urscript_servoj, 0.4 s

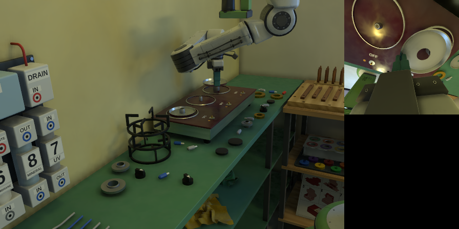R joints -29 68 91 112 -69 -98 -116, 664 -192 153, 0 1 -100, 56 -83 -1, 5. Torso joints 488. Base. Camera -39 1338 658, 50 -79 -37, -85 -52 -6
servoj([-0.5106, 1.1853, 1.5896, 1.9610, -1.2084, -1.7085, -2.0285])
rq_move(243)
set_torso([0.488])
set_base([0.000, 0.000, 0.0000])

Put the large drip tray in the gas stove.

servoj([-0.3936, 1.1676, 1.5678, 1.8520, -1.1847, -1.6808, -2.0423])
rq_move(255)
set_torso([0.487])
set_base([0.000, 0.000, 0.0001])
